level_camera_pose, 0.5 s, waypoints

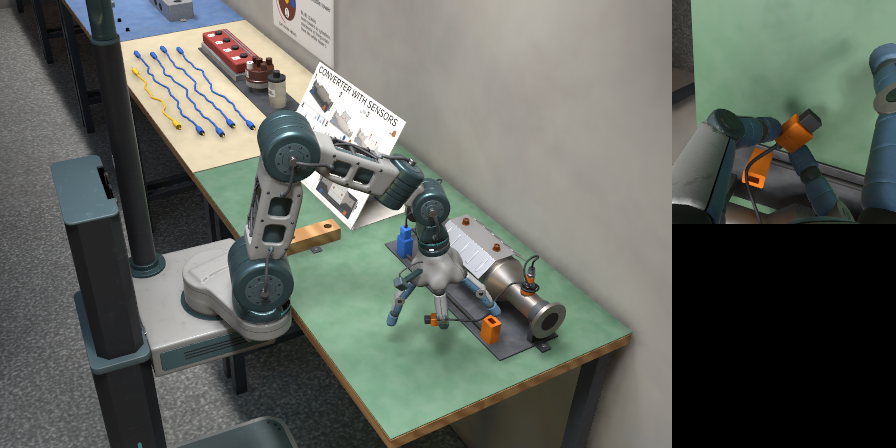R 214 1027 1156, 17 98 -9, 7 7 99, 17, tips 0 -17 158, 102 0 153, 0 20 158, -102 0 154. Base. Camera 1118, 0 57 82, 100 0 0
R554757539517598491507507599017t500500500i500500500m500500500r500500500 B500500500

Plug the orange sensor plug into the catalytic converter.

R574753530526593474558507581003t500506497i499500500m500490496
